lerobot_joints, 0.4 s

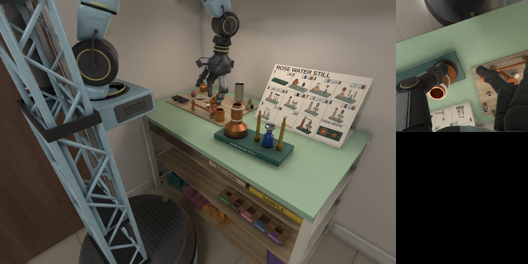R joints 29 19 4 133 3 37 -93, 445 -171 957, -11 10 -99, 42 91 5, 57, tips 0 -40 176, 30 122 159, 0 40 178, -30 122 159. Torso joints 519. Base. Camera -205 -707 1285, 60 61 -52, 68 -73 -5
{"j1.pos": 28.9, "j2.pos": 19.2, "j3.pos": 3.6, "j4.pos": 132.6, "j5.pos": 2.6, "j6.pos": 36.5, "j7.pos": -92.8, "grip.pos": 38, "thumb_x.pos": 0.0, "thumb_y.pos": -40.5, "thumb_z.pos": 176.2, "index_x.pos": 30.3, "index_y.pos": 122.0, "index_z.pos": 159.2, "middle_x.pos": 0.0, "middle_y.pos": 40.1, "middle_z.pos": 178.3, "ring_x.pos": -30.3, "ring_y.pos": 122.0, "ring_z.pos": 159.2, "t1.pos": 519.1, "forward.pos": 0.0, "left.pos": 0.0, "turn_left.pos": 0.0}

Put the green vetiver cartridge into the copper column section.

{"j1.pos": 21.3, "j2.pos": 22.7, "j3.pos": 6.5, "j4.pos": 137.6, "j5.pos": 0.7, "j6.pos": 36.2, "j7.pos": -87.2, "grip.pos": 39, "thumb_x.pos": 0.0, "thumb_y.pos": -43.2, "thumb_z.pos": 176.1, "index_x.pos": 30.3, "index_y.pos": 124.5, "index_z.pos": 157.1, "middle_x.pos": 0.0, "middle_y.pos": 41.0, "middle_z.pos": 178.3, "ring_x.pos": -30.3, "ring_y.pos": 124.5, "ring_z.pos": 157.1, "t1.pos": 519.1, "forward.pos": 0.0, "left.pos": 0.0, "turn_left.pos": 0.0}
